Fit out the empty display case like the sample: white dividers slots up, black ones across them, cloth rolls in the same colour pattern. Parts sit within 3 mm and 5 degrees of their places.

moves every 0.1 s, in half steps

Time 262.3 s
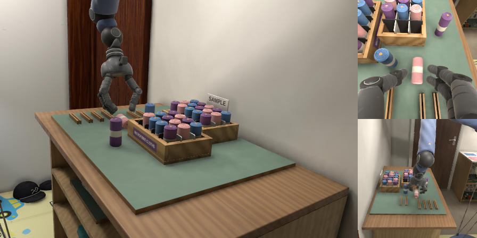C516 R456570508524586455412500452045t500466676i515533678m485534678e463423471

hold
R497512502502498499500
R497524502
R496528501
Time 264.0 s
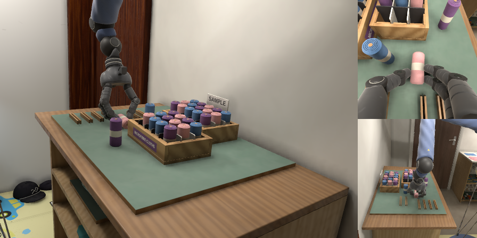C516 R456578508525586456413500451029t500473677i515524678m485526678e463429473

Rt500500499i500495500m500501500
Rt500504498i500498499m500498499
R498502501t500510497i500496498m500495498
Rt500515496i500492497m500490497
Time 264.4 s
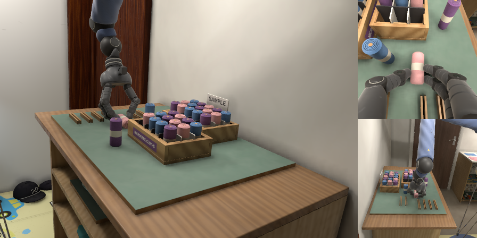C516 R456578508525586456413500451027t500475676i515523678m485526678e463429474

Rt500515496i500490497m500489497
R497490500501500502500
R497470500m500488497
R500458500
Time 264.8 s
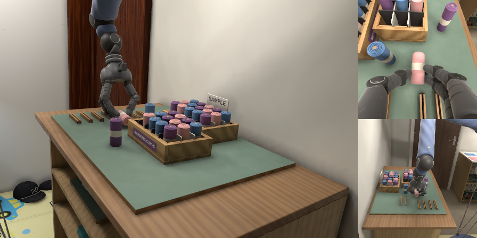C516 R456574508524587457413500451026t500476676i515523678m485526678e464427472

R500460500
R497468500505502504500e507466475
R499480498513506508500
R501492494521512512500
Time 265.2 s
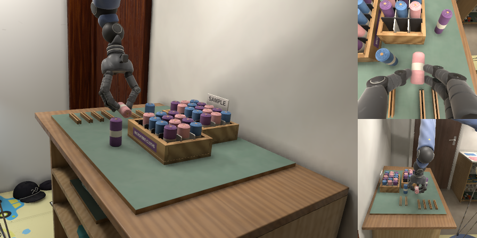C516 R456568508520590462411500454026t500476677i515523678m485526678e466420466

R503498493526516513500
R504498492529516514500
R501496494529516514500
R501498494531516512500
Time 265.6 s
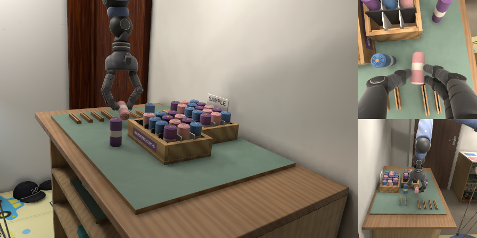C516 R456567507507598481406500465026t500476677i515523678m485526678e478421443

R499498496533516511500
R499498496533516511500
R499500496531516510500e535522380
R501500494531514510500
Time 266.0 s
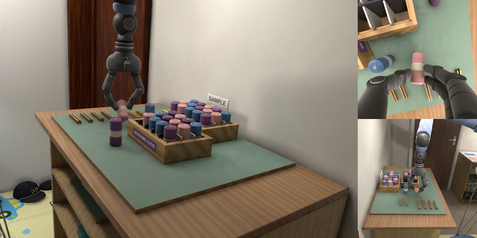C516 R457567507499600504403500476026t500476677i515523678m485526678e487425418

R499500496532514507500
R499500496532516507500
R499502496533516506500
R498502494533516506500e509546381
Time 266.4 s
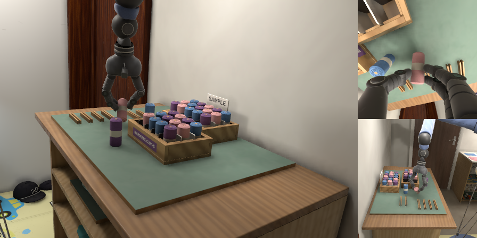C516 R457566506496596529401500488026t500476677i515523678m485526678e492434393

R498502497532516504500
R498502497534514503500
R498502497533514501500
R498502497533516501500
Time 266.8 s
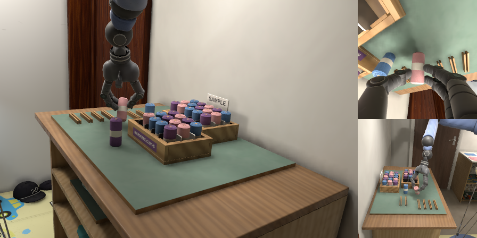C516 R458566506499586551400499500026t500476677i515523678m485526678e492447370

R498504497533516498500e483570397
R497504495533514498500
R495502496533514498500
R498502497532514497500
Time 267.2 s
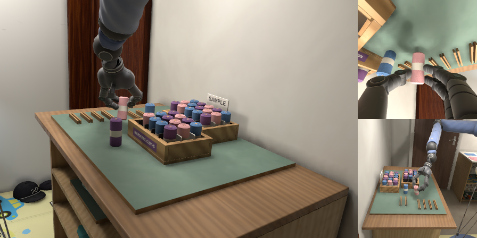C516 R458565505507571570401499512026t500476677i515523678m485526678e487463350

R498504497531514495500
R499504498533516494500e459590421
R498504497533516494500
R499506496525512494500
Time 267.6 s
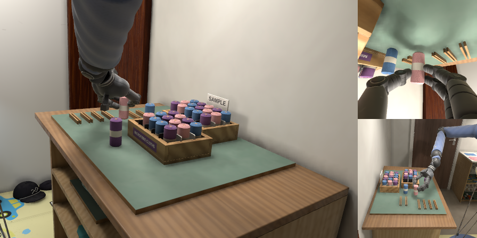C516 R458565504519554582403499523026t500476677i515523678m485526678e479483334

R499510496514506495500
R499512498508502497500
hold
hold
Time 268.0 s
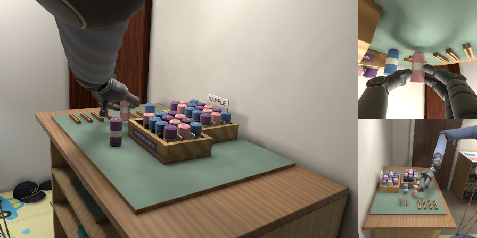C516 R459566503521550584403499524026t500476677i515523678m485526678e476490330

hold
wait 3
R497502502
R496502505
hold
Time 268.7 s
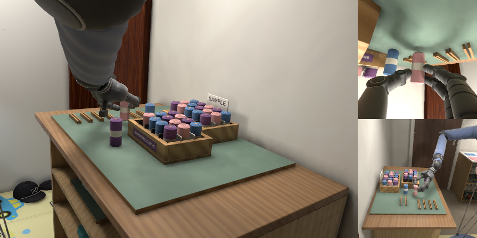C516 R459567504521550584403500524026t500476677i515523678m485526678e476490330

hold
hold
R498510497503500500500
R495518493506500498500
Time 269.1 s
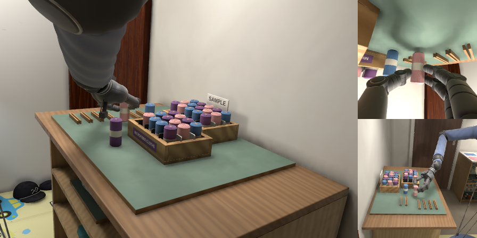C516 R459568503521549585403499524026t500476677i515523678m485526678e475491330

R497520495
R499516498
R498510501
hold
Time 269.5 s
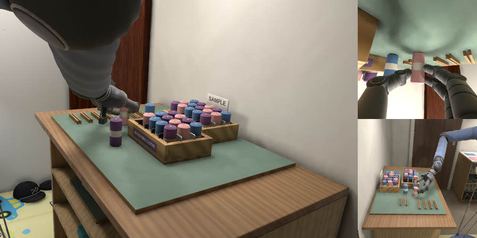C516 R459571503521547585403500524026t500476677i515523678m485526678e473495328

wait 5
R498500501
hold
hold
Rt500512496i500489496m500488496
Rt500506498i500495498m500494498
Rt500501500i500500501m500500501
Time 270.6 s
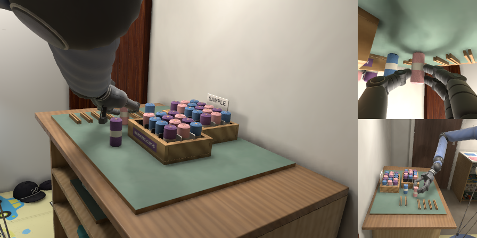C516 R459570502521547585403500524027t500475677i515523678m485526678e473495328

Rt500499500i500502500m500502500
Rt500498500i500503500m500503500
Rt500496499i500504499m500503499
Rt500491500i500508500m500507500
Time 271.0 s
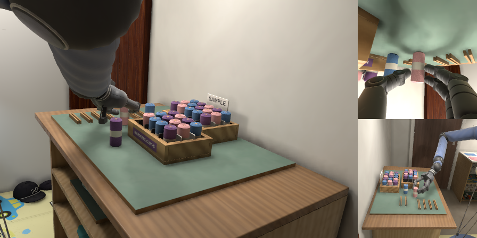C516 R459570502521547585403500524034t500472676i515527678m485529678e473495328

Rt500492500m500505500
Ri500505500
hold
hold
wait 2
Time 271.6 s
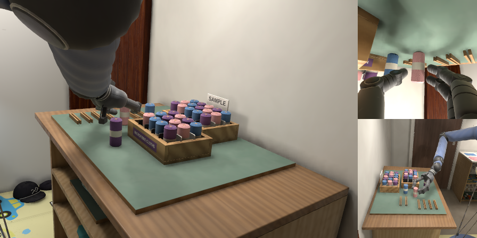C516 R459570502521547585403500524046t500465677i515533678m485533678e473495328

R498486501t500501500m500499500e504478495
R498470501i500499500e508464494
R497470502491500501500e518448504
R495478503482498506500
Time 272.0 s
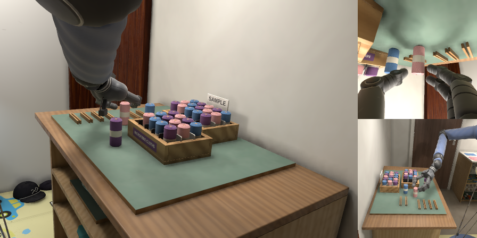C516 R459565503521551584403499524044t500466677i515532678m485533678e475489329

R498484504475498506500
R500488503470498506500
R498490504466498507500
R498490504464500508500
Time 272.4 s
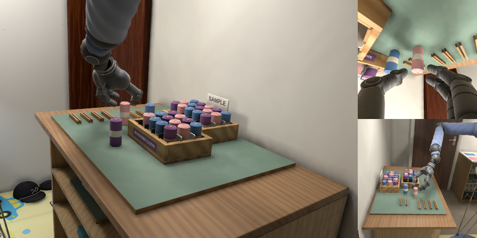C516 R458562503516568571403499523044t500466677i515532678m485533678e484471342

R501490504464500508500e535380601
R502490503466498507500e530380604
R501490504465498506500e521396605
R501492504463500507500e514408606
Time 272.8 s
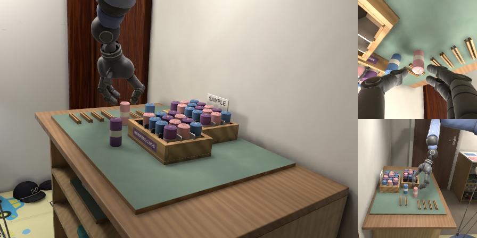C516 R459560503512584553402500522044t500466677i515532678m485533678e491449363

R501492504464500508500e506412601
R502492506466500507500
R500492507466500507500
R500492510465498506500
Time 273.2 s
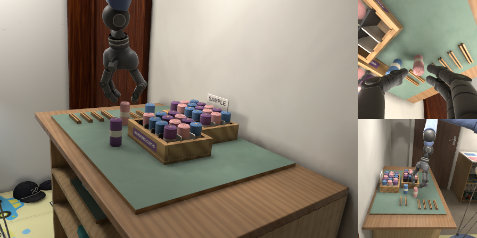C516 R459559504506595530402499522044t500466677i515532678m485533678e491434384

R501492512465498505500
R501492512466500507500
R501492512467500506500
R501496512469500505500
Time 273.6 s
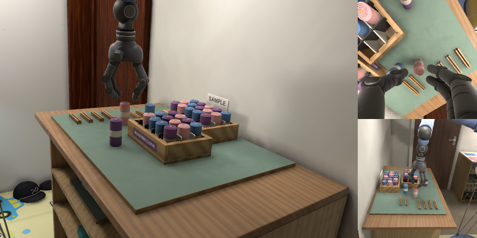C516 R460557505501600507402500521044t500466677i515532678m485533678e489425405

R501506512481500504500e486480564
R499514508491500501500e495496531
Re498502511
hold
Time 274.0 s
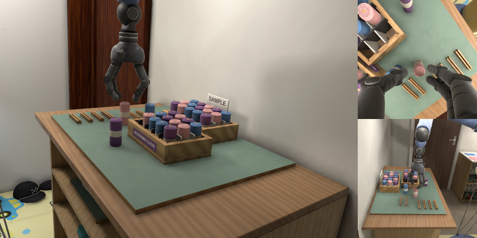C516 R460559506500600500402500521044t500466677i515532678m485533678e487423414

hold
R497502502
hold
hold
hold
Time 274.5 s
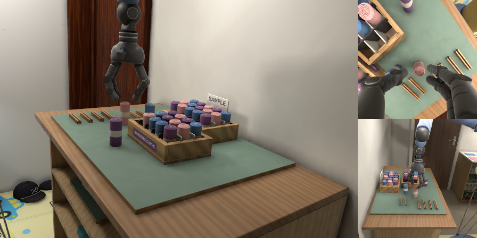C516 R460559506500600500402500521044t500466677i515532678m485533678e487423414

R495510506
R494520512498500501500
R494526509
R498526504
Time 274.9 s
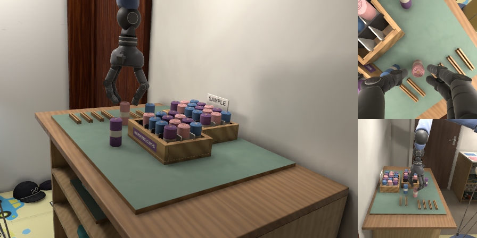C516 R459563508499600499402500521044t500466677i515532678m485533678e488426417

R497524500
R497518500
R498508501
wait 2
Rt500505500i500495500m500495500
